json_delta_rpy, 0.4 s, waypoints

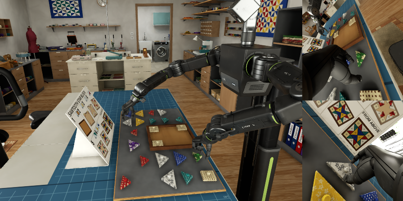R 662 -210 46, 1 0 -100, 99 17 1, 24, tips 13 14 105, 13 65 106, 6 37 62, -8 34 56, -18 33 50. L 340 266 67, 0 1 -100, -31 95 0, 25, tips 12 -13 105, 13 -65 105, 5 -37 62, -8 -34 55, -18 -33 50. Base. Camera 636 1031 597, -9 -94 -33, -99 10 -2

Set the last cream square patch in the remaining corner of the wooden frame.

{"right": {"position": {"x": 0.2, "y": 0.2, "z": 0.0}, "thumb": {"thumb_x": 0.1, "thumb_y": 0.1, "thumb_z": 0.0}, "index": {"index_x": 0.0, "index_y": 0.2, "index_z": 0.0}, "middle": {"middle_x": 0.0, "middle_y": 0.0, "middle_z": 0.1}, "ring": {"ring_x": -0.1, "ring_y": 0.0, "ring_z": 0.2}, "little": {"little_x": 0.2, "little_y": 0.0, "little_z": -0.1}}, "left": {"position": {"x": -1.9, "y": 76.0, "z": -20.6}, "rotation": {"roll": -0.4, "pitch": 0.2, "yaw": -8.0}, "thumb": {"thumb_x": 0.0, "thumb_y": -0.1, "thumb_z": 0.0}, "index": {"index_x": 0.4, "index_y": -0.7, "index_z": 0.0}, "middle": {"middle_x": 0.5, "middle_y": -0.1, "middle_z": 0.4}, "ring": {"ring_x": -0.1, "ring_y": 0.7, "ring_z": -0.6}, "little": {"little_x": 0.2, "little_y": 0.0, "little_z": 0.1}}, "base": {"forward": 0.1, "left": 0.0, "turn_left": 0.0}}
